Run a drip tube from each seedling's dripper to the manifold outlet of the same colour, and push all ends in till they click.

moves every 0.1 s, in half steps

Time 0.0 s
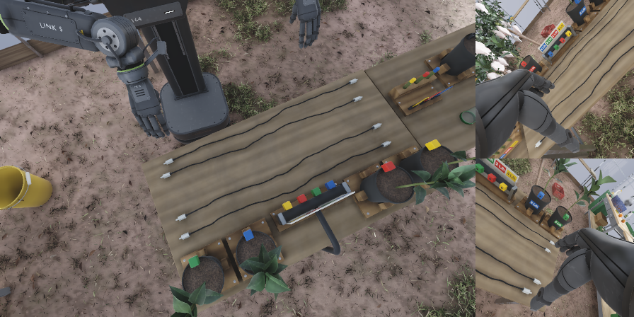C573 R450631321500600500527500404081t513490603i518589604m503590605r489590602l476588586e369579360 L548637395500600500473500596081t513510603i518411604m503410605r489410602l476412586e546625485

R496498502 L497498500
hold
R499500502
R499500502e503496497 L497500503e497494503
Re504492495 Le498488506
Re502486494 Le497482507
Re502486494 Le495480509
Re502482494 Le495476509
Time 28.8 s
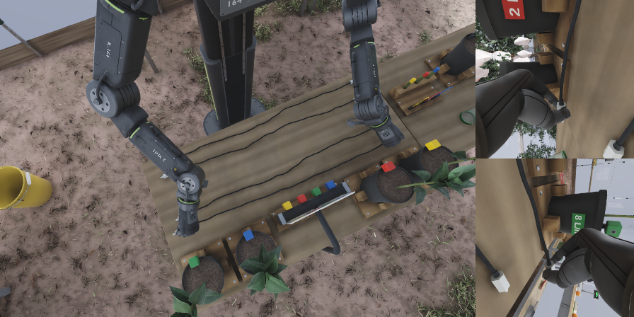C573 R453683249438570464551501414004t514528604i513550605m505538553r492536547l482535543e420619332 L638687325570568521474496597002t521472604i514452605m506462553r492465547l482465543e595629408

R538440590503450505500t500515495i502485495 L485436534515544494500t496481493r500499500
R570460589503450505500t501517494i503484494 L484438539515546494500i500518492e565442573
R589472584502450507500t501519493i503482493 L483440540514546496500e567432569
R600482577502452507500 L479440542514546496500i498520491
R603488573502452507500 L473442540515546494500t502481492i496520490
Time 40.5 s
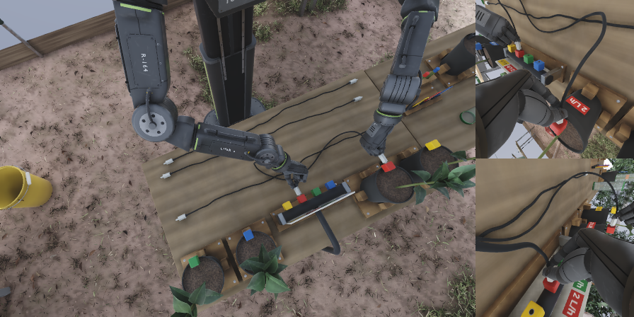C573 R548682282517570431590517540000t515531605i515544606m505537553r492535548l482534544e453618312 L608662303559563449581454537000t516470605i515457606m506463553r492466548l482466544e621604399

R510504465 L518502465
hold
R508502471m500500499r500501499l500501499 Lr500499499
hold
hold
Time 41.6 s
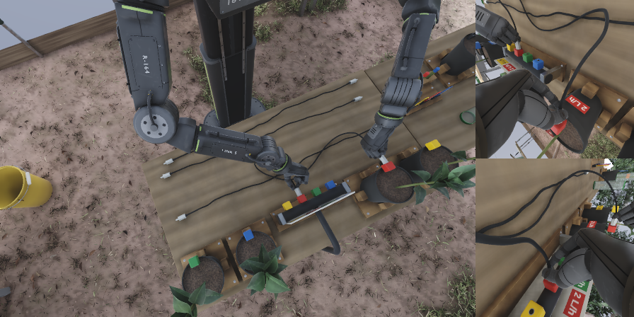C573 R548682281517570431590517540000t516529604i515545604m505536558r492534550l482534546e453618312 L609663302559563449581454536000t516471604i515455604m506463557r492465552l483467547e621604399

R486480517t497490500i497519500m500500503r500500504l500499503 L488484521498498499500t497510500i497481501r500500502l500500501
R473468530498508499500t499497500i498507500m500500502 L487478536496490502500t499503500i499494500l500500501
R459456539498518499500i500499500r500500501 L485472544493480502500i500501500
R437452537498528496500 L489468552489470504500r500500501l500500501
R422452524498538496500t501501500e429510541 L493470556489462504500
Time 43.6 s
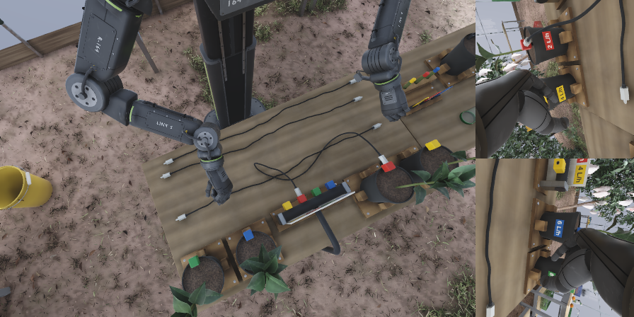C573 R482669271455569443582506443017t513519604i513560605m505537562r492534556l482532550e414614333 L628661338577563502511484598017t512482604i512440605m506464562r492466555l482467550e615608429

R400520458498546496500 L519566515486454504500e453556485
R402528460498546496500 L514568511485454503500
R406536461497548495500 L511568509483456505500
R415548465497546495500e513514503 L508566506486458504500
R426554471498542496500 L506562505486460504500
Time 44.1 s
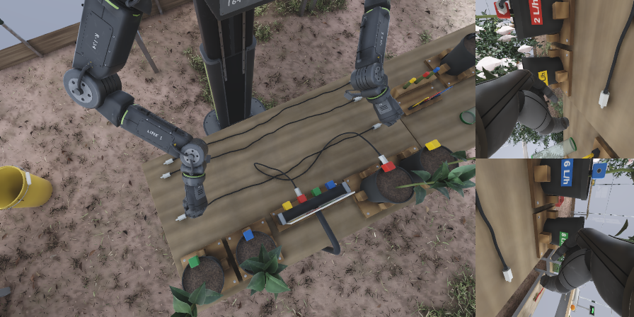C573 R460675262440570461557502418017t513519604i513560605m505537562r492534556l482532550e413614335 L632677341571568520477495597017t512482604i512440605m506464562r492466555l482467550e605620425

R443558478497534497500 L503556503489464504500
R458560485498526499500 L502550501490470502500
R476558491498516499500 L500548503493480502500
R487550497 L500544503
R494534501 L500532503
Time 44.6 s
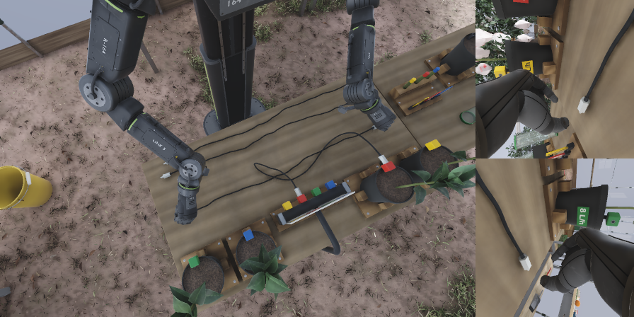C573 R451687259435571471541501409017t513519604i513560605m505537562r492534556l482532550e419619336 L633688341564571529458500591017t512482604i512440605m506464562r492466555l482467550e597627420

R499518502
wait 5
R500498503
hold
R500498503
hold
hold
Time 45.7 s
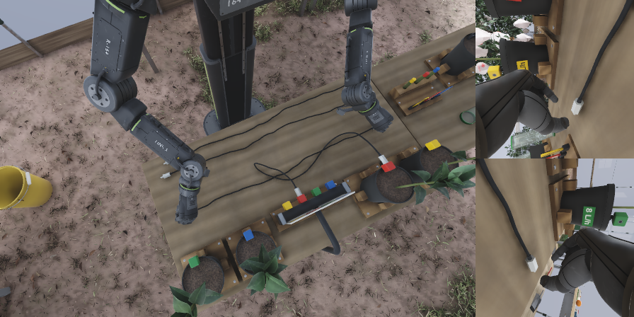C573 R451690259435571471541500409017t513519604i513560605m505537562r492534556l482532550e420620336 L633690341564571529458500591017t512482604i512440605m506464562r492466555l482467550e596627419

R502512501i500499500 L502514501t500499500i500501500
R503526503t500505499i500495499r500500499 L502526501t501495499i501504500
R504536501t500502500i500499500r500500499 L502538501500498500500t500498500i500501500
R503538503500502500500t500503500i500498500r500501500 L502538501t500497500i500502500
R502534501t500508498i501492498m500500498r500500499l500501499 L502534501t501491498i501508498m500500499r500500499l500500499
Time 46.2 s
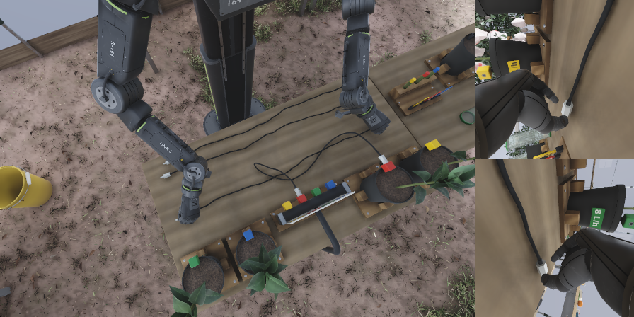C573 R452695259435571471541500409013t513521604i513558605m505537562r492534555l482532550e423623336 L633695341564571530458500591013t513479604i513442605m506464562r492466555l482467550e594629417

R500526503t500501500i500499500m499500500r500500501l500501500 L499526502t500499500i500501500m500499500r500501500l500501500
Rt501507499i501494499m500500499r500500499l500500499 Lt501494499i501506499m500500499r500500499l500500499
R500506503t499496501i499504501m500500501r500500501l500500501 L499506502t499505501i499497501m500500501r500500501l500500501
hold
Rt499495501m500500501 Li499496501
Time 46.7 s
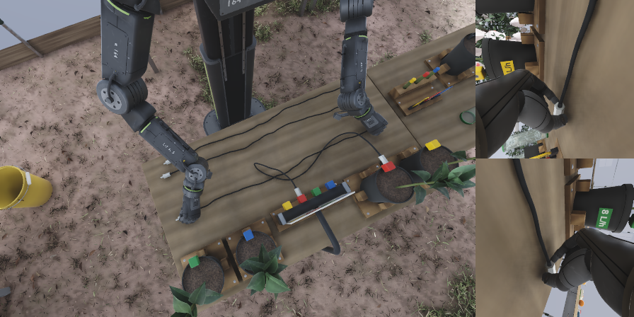C573 R452698259435571472540500408011t512523604i513557605m505537562r492534555l482533550e426624336 L633698341564571530458500591011t513477604i513444605m506464562r492466555l482467550e593630415

hold
Rt500499500 Li500499500
Rt500506500i500497501 Lt500495500i500505500
hold
Ri500496500
Rt501505500i501493500 Lt500496500i500505500
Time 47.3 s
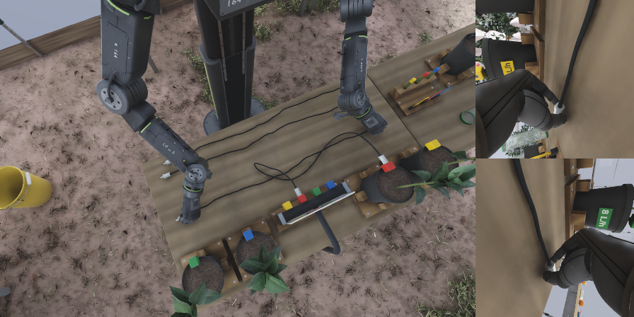C573 R452698259435571472540500408006t512527605i513554606m505537562r492534556l482533550e426624336 L633698341564571530458500591006t512474604i513447605m506464562r492466556l482467550e593630415

Rt501505500i501493500 Lt500496500i500505500
Rt501503499i501496499 Lt501498499i501504499
Rt501510496i502489496m500500498r500500498l501500498 Lt501492497i502509496m500500498r500500498l501500498
Rt502517493i503483493m500500497 Lt502485495i503515494m500500497
Rt502519492i503482492r500500497 Lt501486495i502513495r500500497
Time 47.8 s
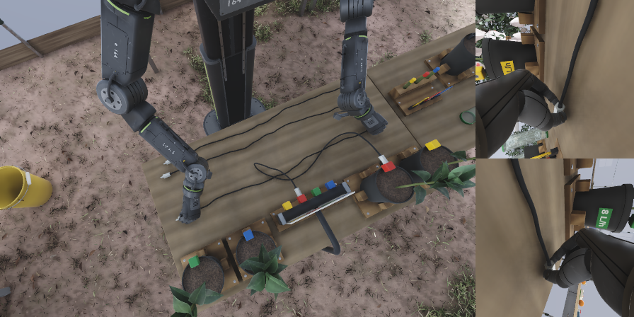C573 R452698259435571472540500408002t513529604i514551605m505537560r492534554l482533549e426624336 L633698341564571530458500591003t513473604i514450605m506464560r492466554l482467549e593630415

Rt501513496i501488496m500500497l501500498 Lt501493498i501506498m500500497l501500498
Rt501510497i501490497m500500497r500500498 Lm500500497r500500498
Rt500507498i500493498r500500498l500500498 Li501506498r500500498l500500498
Rm500500497r500500498l500500498 Lm500500497r500500498l500500498
Rr500500498
R499496502m500500498r500500498l500500498 L500496503m500500497r500500498l500500498
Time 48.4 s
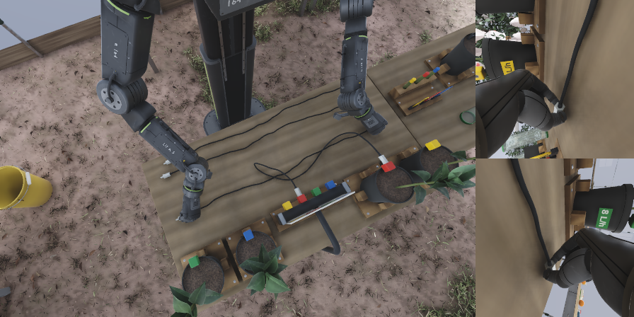C573 R452698259435571472540500408003t513529604i513552605m505537555r492534550l482533546e426624336 L633698341564571530458500591004t513473604i513449605m506463555r492466550l482467546e593630415

R499482502m500500498r500500498 L500482503
R499466502500498500500 L500464503500502500500
R499452502500488503500 L499438502503508500500t500492498m500499499r500499498l500499499e532478528
R499444504502478507500m500501499r500501499l500501499 L500418503503518500500e547464540
R498436506503466512500 L499398504504530498500t500491498i501508498e561448552
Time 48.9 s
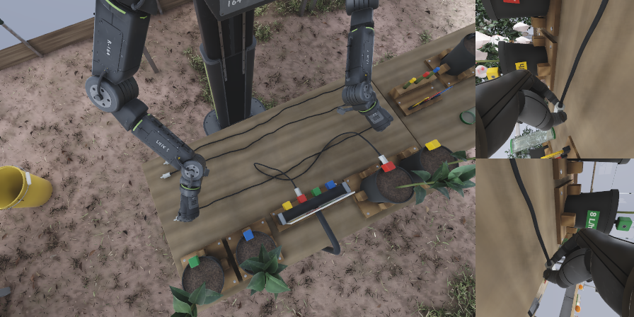C573 R452691259436570468547502412003t513529604i513552605m506537553r492534548l482534544e421621336 L633688341566570527463499593004t513473604i513449605m506463553r492465548l482466544e597627419

R498430506504460514500t500509497i501491497 L499384504504540498500t500490497i501510497r499499499l500499499e572432558
R498424506504456514500t501511496i502490496r499501499l500501499 L496376505504546498500t500488496i501512496e577418557
R498424506506454515500t500513496i502488496 L489376501506548499500t500486495i502514495e579410548
R499422507506454515500t500514495i502486495 L467386494507548498500t501484494i503515494r500499499
R504424508506454515500t500516494i502484494r500501499 L444400483507548498500t501483493i503517493
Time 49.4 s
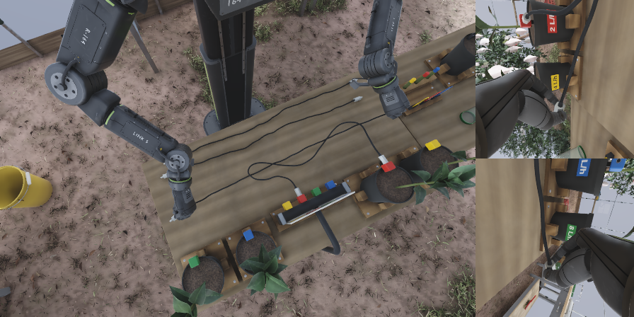C573 R452675259442565451571511430003t513529604i513551605m506538553r491535547l482535543e408608334 L630664340572569508493496600003t514472604i513450605m506462553r491464547l482465543e612611430

R516430513506454515500t500517493i503482493 L419420473505550497500
R529438518506454515500 L403440468505550497500i503518493
R544448525506454515500t501517493 L391458464504550498500t500483494
R554458528506454515500i503482493 L386470460506548499500
R560470530507454513500 L384482459506548499500
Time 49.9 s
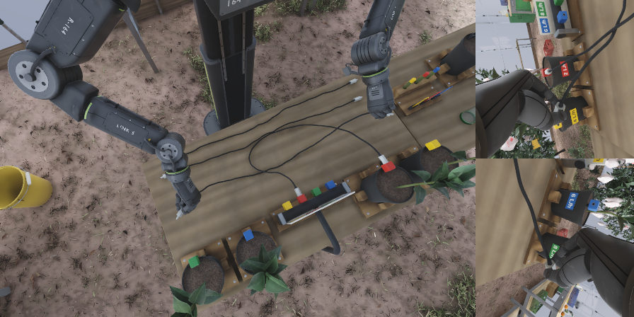C573 R460664263453561436587522457002t513530604i513551605m506538553r491536547l482535543e401596330 L610654333572568486527492596003t513472604i514450605m506462553r491464547l482465543e615608429

R563478530506454512500 L383488457506550499500
R566486530506454512500 L383496457504550498500
R567492531504454514500 L383502457504550498500
R570496531506454515500t500514495i503484494 L385510454504550498500
R569498529506454515500t500512496i503486495 L391520451506550499500t502482493i502517493
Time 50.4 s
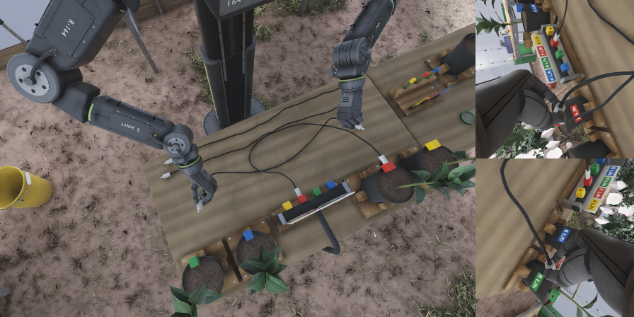C573 R474662268469560426594532487002t513530604i513551605m506538553r491536547l482535543e403595327 L587654323565568465557487581003t512472604i514450605m506462553r491464547l482465543e612614421

R570500525506454515500t500514495i503484494 L396532447506550499500
R571500521506454515500t501517494i503482493 L404546444506548499500
R573500515506454512500t501518493 L419562441506548499500
R572500506506454512500 L435574440504548501500
R565500496506458512500 L455582444504546501500
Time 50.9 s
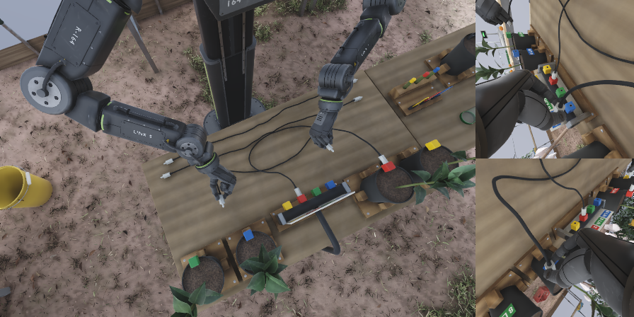C573 R489662271488561422589541518002t512529604i515551605m506538553r491536547l482535543e408597322 L569665310551569448581484557003t513472604i513450605m506462553r491464547l482465543e608620407

R558500485506462512500 L473582450504540501500
R547500479504468511500 L490578458503532500500
R538502474504474508500 L499570466503522500500
R531502471t503515494i501485494 L504558475
R524502470502492501500t502509497i500491497m500500499 L504544483
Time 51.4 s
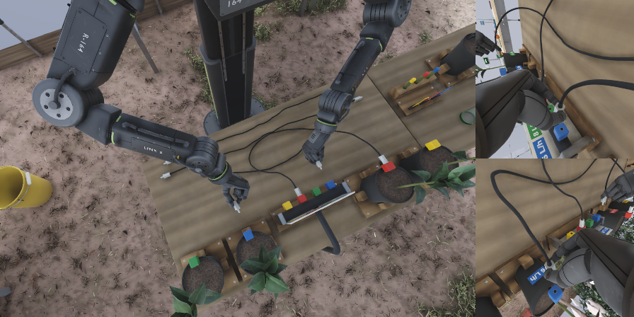C573 R498663266499562422581546536002t513529604i514551605m506538553r491536547l482535543e415598315 L567680302541570441590482541003t513472604i513450605m506462553r491464547l482465543e606620397

R516500480t502507498i500492498 L505528491
Ri501493498 Lt502487496i502511496m500500499
Lt501492498i501506498
hold
hold
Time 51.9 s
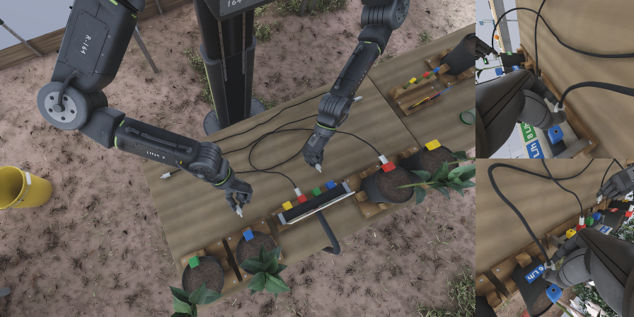C573 R500663264500563422581546537004t513528604i514551605m506538552r491536547l482535543e417599313 L567683301540570441590482540004t513473604i513450605m506462552r491464547l482465543e605621395

R503498490502502501500 L506498492
R506496479505502504500 L513498480502498501500
R512494466507504503500 L519498469
R513494462507504503500 L523498465503498503500
R512494466 L519498469
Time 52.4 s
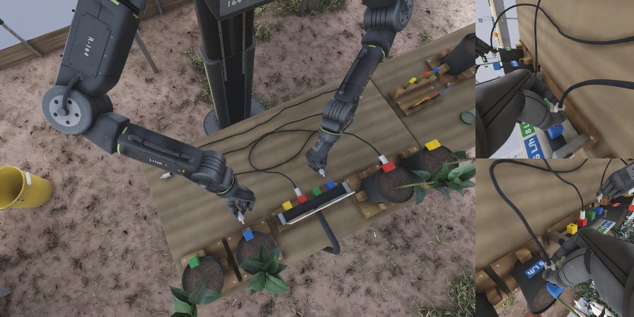C573 R501663258497566425581546537004t514528604i514551605m506538552r491536547l482535543e420599310 L570683296540571442589483541004t513473604i513450605m506463552r491464547l482465543e606620391

R512496476 L514496476
R507496488
hold
hold
hold
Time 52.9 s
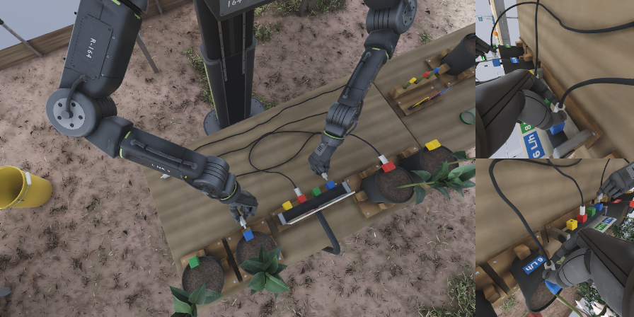C573 R502662256497566425581546537004t514528604i514551605m506538552r491536547l482535543e423599309 L571682294540571443590483541004t513473604i513450605m506463552r491464547l482465543e606618388

R501498498 L501498498500498500500
R501500496502500501500 L504500495502498501500
R502500494e510494490 L503500493
R503498493 L503500493
R505498494 L502498494
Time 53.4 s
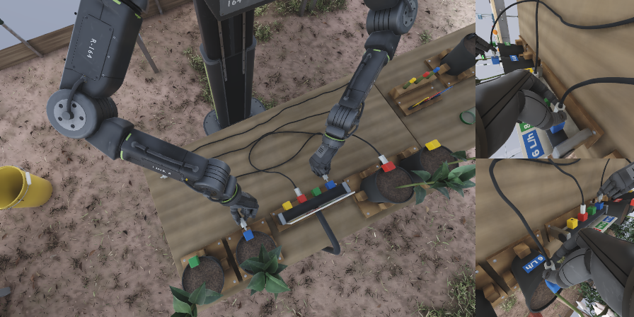C573 R503662254496566425581546537004t514528604i514551605m506538552r491536547l482535543e424598308 L572683292540572444589483542004t513473604i513450605m506463552r491464547l482465543e606618387

R505498494 L504498495
R504498495 L504498495
R503498493 L505498494
R505498491t499509497m500500501 L505498491t500490497i501508498
R505500491t499511497i501491497 L506498489t500488496i501510497
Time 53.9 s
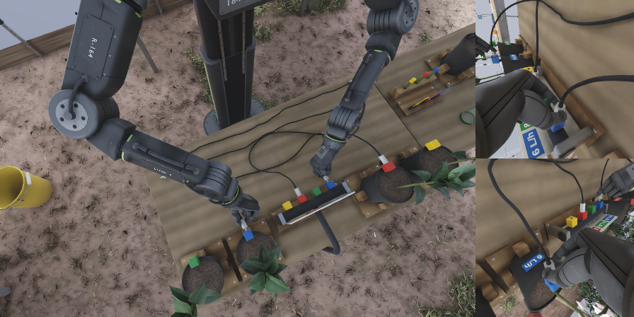C573 R504662253496567425581546537003t515529604i514551605m506538553r491536547l482535543e425598307 L572682291540572444589483542004t513472604i513450605m506463552r491464547l482465543e606617386

R505500491t498512496i501489496 L505500491t500486495i502511496
Rt499514495i502487495 Lt500485494i502513495
Rt499515494i502485494 Lt500483493i502515494
Rt499517493i503483493 Lt500482493i503517493
Rt498518493i502482493
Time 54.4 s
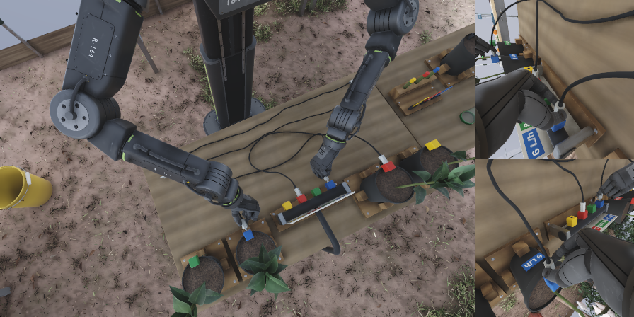C573 R504662253496567425581546537002t515530604i515551605m506538553r491536547l482535543e426598307 L573682291540572444589483542002t514471604i513450605m506463552r491464547l482465543e606617385

hold
hold
hold
R502498494
L504498495
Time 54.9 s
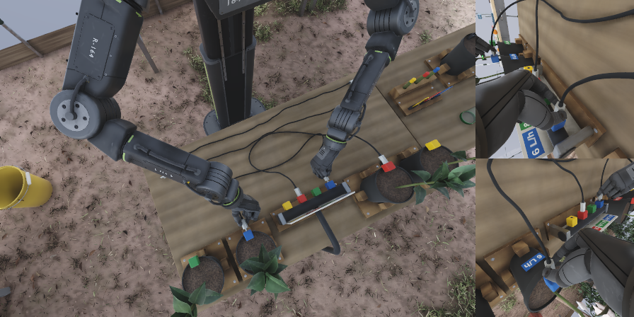C573 R504662253496567426581546537002t515530604i513551605m506538553r491536547l482535543e426598307 L573682291540572443589483542002t514472604i514450605m506463552r491464547l482465543e606617385

R502496491 L503498493
R502496488 L505500491
R503498487 L506500489
R504498485t497517493 L507500488
hold
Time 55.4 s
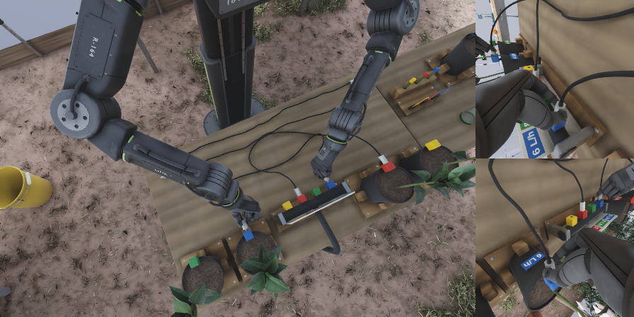C573 R504662252496567426580546537002t515530604i513551605m506538553r491536547l482535543e426598306 L573682290540572444589483542002t515472604i514450605m506463552r491464547l482465543e606617384

L508500491
hold
hold
R502500491t498508497i502490497 L505500494t499491497i501508497
R502500494t499500500i500499500 L504500495t500501500i500501500
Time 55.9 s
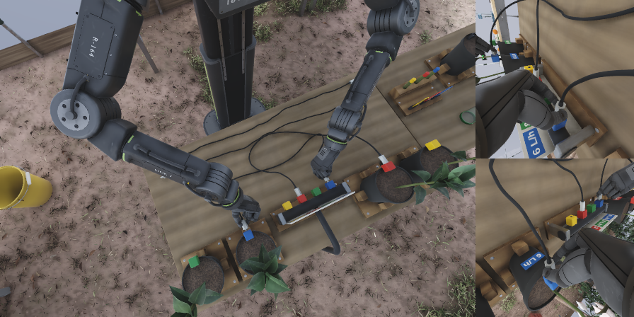C573 R504662252496567426580546537002t515530604i513551605m506538553r491536547l482535543e426598306 L573682290540572443589483542003t515472604i514450605m506463552r491464547l482465543e606616384

R501500496t500499500i500501500 L503500497i500499500
R500500500t500499500i500502500 L502500501t500501500i500499500
R496500512497500497500t500499500i500502500 L496500512498500499500t500501500i500499500
R491498524494498498500 L490498522497502497500i500499500
R488500531493496497500t500499500 L486500530494502498500
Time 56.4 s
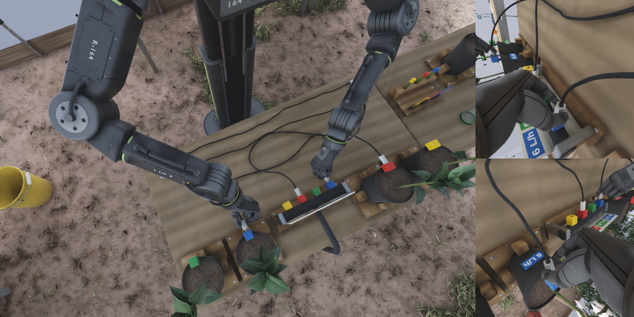C573 R504662252497566425581546537006t515528604i513554605m506538553r491536547l482535543e425598307 L573683290540572443589483542007t515475604i514448605m506463552r491464547l482465543e606617386

R487502533493496497500i500499500 L489500530494502498500
R491502524t500498500m500500501r500500501l500500501 L492502522
Rm500499502
Rt499498500i499500500m500500502r500499503l500499503 Lt499501500i500499500m500501505r500500501l501502502
Rt498498500i499501500m500498504 Lt498501500i499498500m500502506r500502505l500502504
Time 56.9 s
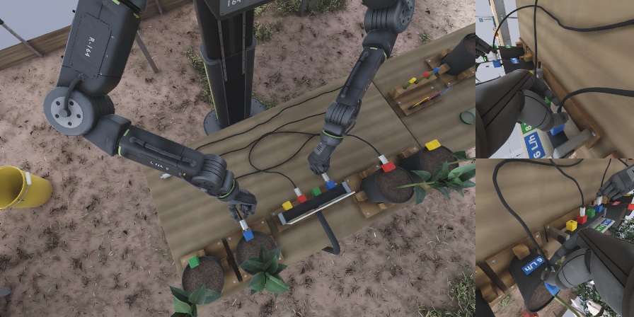C573 R502663256499563423581546537008t515525604i513554605m506537555r492535549l481534545e422598309 L571683294541570441590483541007t515475604i514447605m506463555r491464547l482466544e606619390

Rm500499506r500499505l501499504 Lm500502506r500501504
Rl500500503 Lm499500504r500501506l500500502
Rr500500503 Lm499499503l501500501
Rt499502500i500497500m500501503r500499503l501499503 Lt499498500i500501500m500499504r500501504l501500504
Rt500504500i501495500l501499502 L499498502t499496500i500504500m500499503
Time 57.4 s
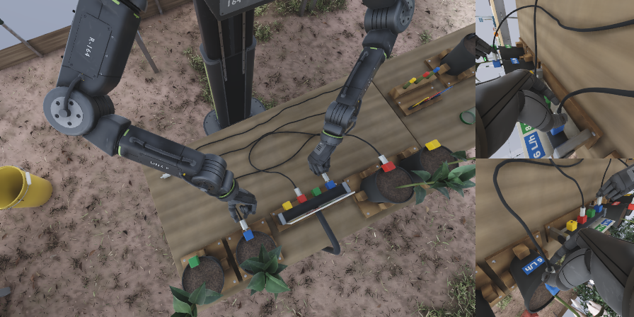C573 R502663257499563423581546537007t513525604i513553606m506536561r492534554l482533549e422598309 L571683294541570441589483541007t513475604i513446605m505464561r492466555l482467549e606619390

Rt500504500i501495500
Rt500504500i501494500 Lt500496500i500504500
Rt500503500i501495500 Lt500496500i500504500
Rt499503500i500495500 Li501504500
Rt500504500i501494499 Lt500496500i501504500
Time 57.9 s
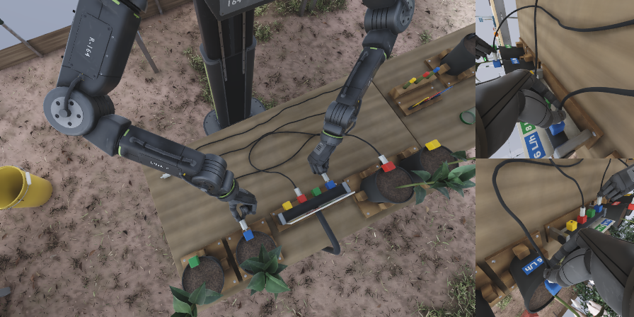C573 R502663257499563423581546537000t513530604i514547606m506537562r492533555l482533550e422598309 L571683294541570441589483541000t513470605i514452605m505463563r492466555l482467550e605619390

Rt500504500i500499499 Li501504500
Rt500503499i501494498 Lt500499500i500503500
Rt501510496i502487495m500500498r500501499l500500499 Lt501492497i501507497m500500499r500500499l500500499
Rt501516493i503481492m500500497r500500497l500500498 Lt501484494i502514494m500500497r500500498l500500498
Rt502518493i504481492l501500498 Lt502479492i503518492r500500497
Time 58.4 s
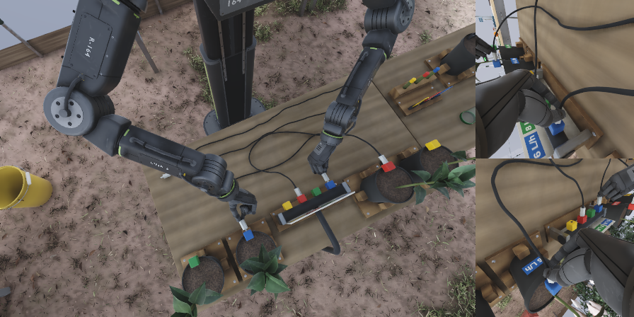C573 R502663257499563423581546537000t513530604i514544605m506537560r492534553l482533549e422598309 L571683294541570441589483541000t513469604i514454605m505463561r492466554l482467549e605619390

Ri503481492m500500497r500500498l501500498 Lm500500497l501500498
R500498500m500500497r500500498l501500498 L500498500m500500497r500500498l501499498
R503498497r500500498 L503498497r500500498
R503498493t501520492m500500497r500500498l500500498 L503498493m500500497r500500498l500500498
R506498489i503482491r500500498l500500498 L506498489
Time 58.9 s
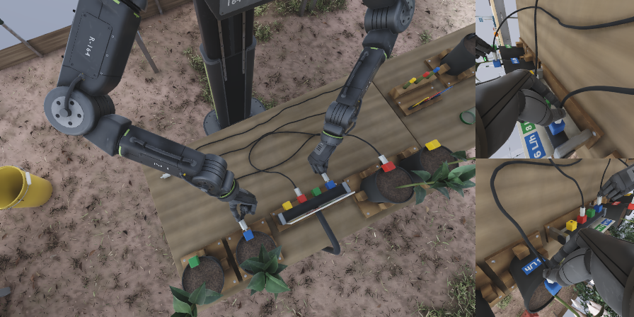C573 R502663256499564423581546537000t513530605i514543605m506537556r492534551l482533546e422598309 L571682294541570441590483541000t514468605i515454605m505463556r492466551l482467546e606619389

R508498483t501520492m500500498r500500498 L508498483m500500498r500500498l500500498
R512498479m500500498r500501498l500501498 L509498479m500500498r500500498
R513498474m500500498 L513500474
R514500470 L515502471m500500498r500499498l500499498
R516502467 L518502468
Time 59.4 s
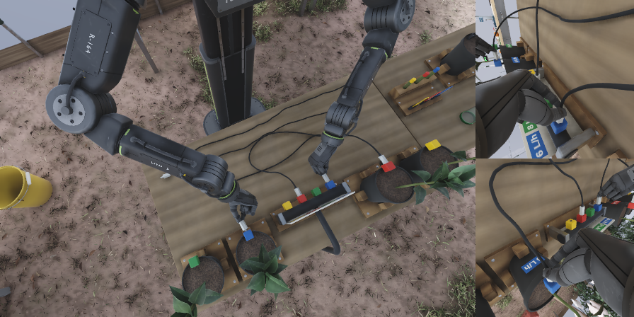C573 R503662256499564423581546537000t514530605i515543605m506537553r492534548l482534544e424598308 L571682293540570441590483541000t515468605i515454605m505463554r492466549l482466544e605618387

R516502464m500501499r500501499l500501499 L518504468
R516502464 L515504471
L515502471498500499500
Lm500499499r500499499l500499500
hold
